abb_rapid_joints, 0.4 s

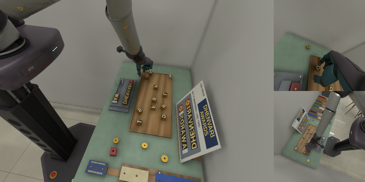R joints -9 74 30 95 -16 -9 -42, 439 350 74, 0 1 -100, 32 95 1, 21, tips 15 22 124, 15 72 126, 6 43 74, -10 40 66, -21 39 60. Torso joints 867. Base. Camera 546 -294 610, -14 67 -73, 98 22 1
MoveAbsJ [-9.0,74.0,30.3,95.4,-16.0,-8.8,-42.3], vmax, fine, tool0;
g_MoveTo 20.6;
Set_thumb [15.0,22.0,124.4];
Set_index [15.2,71.8,125.5];
Set_middle [6.5,43.4,73.7];
Set_ring [-10.1,40.0,66.1];
Set_little [-21.4,38.8,59.8];
Set_torso [867.5];
Set_base [0.0,0.0,0.0];

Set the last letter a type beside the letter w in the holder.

MoveAbsJ [-6.8,91.4,49.8,66.7,-28.9,25.3,-65.6], vmax, fine, tool0;
g_MoveTo 20.8;
Set_thumb [15.1,22.4,124.4];
Set_index [15.2,71.4,125.5];
Set_middle [6.4,43.4,73.6];
Set_ring [-10.1,39.7,65.8];
Set_little [-21.6,38.8,60.1];
Set_base [0.1,0.0,0.0];
